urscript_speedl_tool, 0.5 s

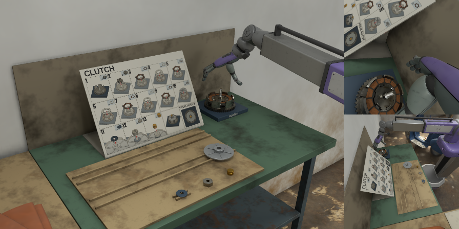R 206 532 1391, 3 100 3, -96 1 28, 93, tips 15 -28 112, 21 120 107, 4 122 112, -13 123 108, -30 117 86. Base. Camera 656, 0 44 90, 100 -1 0

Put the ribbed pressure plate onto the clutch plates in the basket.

speedl(in_tool([0.143, -0.052, -0.005, -0.01, 0.01, 0.36]), a=5)
rq_move(1)
set_thumb([0.000, 0.024, 0.013])
set_index([0.000, -0.028, 0.020])
set_middle([0.000, -0.032, 0.019])
set_ring([0.001, -0.032, 0.022])
set_little([0.002, -0.029, 0.023])
set_base([0.000, 0.000, 0.000])
